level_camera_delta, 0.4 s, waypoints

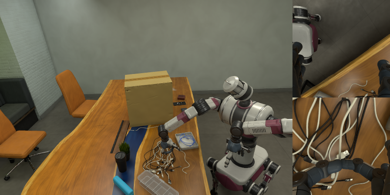R 88 1095 1159, 18 98 8, 90 -20 38, 0, tips 0 -7 129, 23 81 144, 0 4 132, -23 80 144. L 468 948 917, 1 100 0, -78 1 -63, 126, tips 0 76 145, 23 -74 147, 0 -74 147, -23 -74 147. Camera 1915, -4 46 89, 100 8 0

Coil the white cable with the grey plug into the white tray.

R500501500501499500500t500507496i500497501m500485490r500498501 L500501500500500501500
